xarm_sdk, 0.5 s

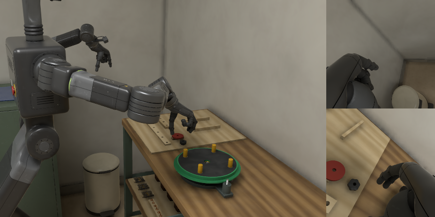R 491 -234 98, 0 0 -100, 100 -9 0, 62, tips 15 8 124, 24 85 125, 7 85 125, -10 40 66, -22 39 60. L 398 436 222, 0 0 -100, -84 -54 0, 72, tips 15 12 123, 16 -106 124, 6 -44 74, -10 -40 66, -21 -39 59. Base. Camera -197 -1320 668, 45 82 -35, 88 -48 3
right.set_servo_cartesian([491.2, -233.8, 97.9, -179.9, 0.3, 84.9])
right.set_gripper_position(549)
right.move_thumb(15.0, 8.0, 124.5)
right.move_index(24.0, 85.1, 125.4)
right.move_middle(6.8, 85.0, 125.0)
right.move_ring(-9.9, 40.3, 65.5)
right.move_little(-21.6, 38.7, 59.9)
left.set_servo_cartesian([398.0, 435.7, 221.6, -179.9, 0.0, -57.6])
left.set_gripper_position(639)
left.move_thumb(15.1, 12.4, 122.9)
left.move_index(15.6, -105.8, 123.7)
left.move_middle(6.1, -43.7, 74.3)
left.move_ring(-9.8, -40.2, 66.3)
left.move_little(-21.2, -39.4, 59.3)
base.move(0.0, 0.0, 0.0)

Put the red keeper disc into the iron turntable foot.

right.set_servo_cartesian([527.2, -155.4, 79.0, -180.0, 0.1, 107.2])
right.set_gripper_position(550)
right.move_thumb(15.1, 8.0, 124.5)
right.move_index(24.0, 85.3, 125.4)
right.move_middle(6.7, 85.2, 125.0)
right.move_ring(-9.9, 40.4, 65.9)
right.move_little(-21.2, 38.6, 59.4)
left.set_servo_cartesian([398.4, 436.0, 221.4, -180.0, 0.0, -57.6])
left.move_thumb(15.0, 12.6, 123.5)
left.move_index(14.8, -106.4, 123.2)
left.move_middle(6.2, -43.7, 74.4)
left.move_ring(-9.9, -40.3, 66.4)
left.move_little(-20.9, -39.4, 59.3)
base.move(0.0, -0.1, 0.0)
